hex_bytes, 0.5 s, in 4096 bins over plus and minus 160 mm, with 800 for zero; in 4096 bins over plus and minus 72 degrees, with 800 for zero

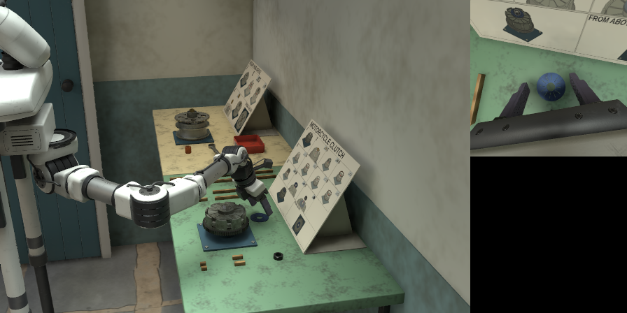R 76 809 1561, 37 89 27, 58 0 -82, 73. Base. Camera 848, 0 38 93, 100 1 0

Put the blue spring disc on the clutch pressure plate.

79E7FA8C9800800800563800800800
